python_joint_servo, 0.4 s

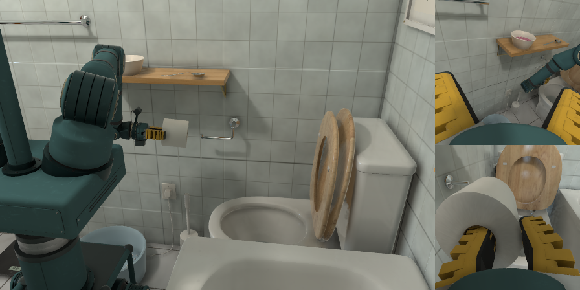R joints -18 88 -11 77 98 -94 149, 579 -175 776, 15 -98 -12, -97 -17 19, 28. L joints 41 -15 -18 139 70 72 42, 337 351 1156, 83 -52 -21, -54 -84 0, 87. Torso joints 84. Camera -685 -594 1327, 90 14 -42, 15 -99 -1
right.servo_j([-0.321, 1.534, -0.200, 1.335, 1.709, -1.636, 2.598])
right.gripper.move(0.028)
left.servo_j([0.714, -0.263, -0.313, 2.419, 1.221, 1.252, 0.728])
left.gripper.move(0.087)
torso.move(0.084)

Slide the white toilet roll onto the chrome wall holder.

right.servo_j([-0.326, 1.519, -0.201, 1.351, 1.710, -1.637, 2.600])
right.gripper.move(0.005)
left.servo_j([0.717, -0.276, -0.306, 2.414, 1.216, 1.253, 0.747])
torso.move(0.042)
